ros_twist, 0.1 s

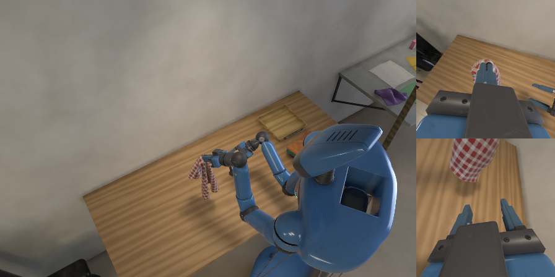R 512 -274 1093, 61 51 -61, 79 -37 49, 62. L 574 -72 1329, 82 -15 -55, -31 -93 -21, 2. Base. Camera 94 866 2741, 28 -58 -77, -91 -41 -3

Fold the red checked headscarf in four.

right_twist: {linear: {x: -0.059, y: 0.005, z: -0.039}, angular: {x: 0.51, y: 0.22, z: -0.35}}
right_gripper: {position: 0.065}
left_twist: {linear: {x: 0.016, y: 0.018, z: 0.088}, angular: {x: -0.24, y: -0.16, z: -0.11}}
left_gripper: {position: 0.000}
cmd_vel: {linear: {x: 0.000, y: 0.000}, angular: {z: 0.00}}
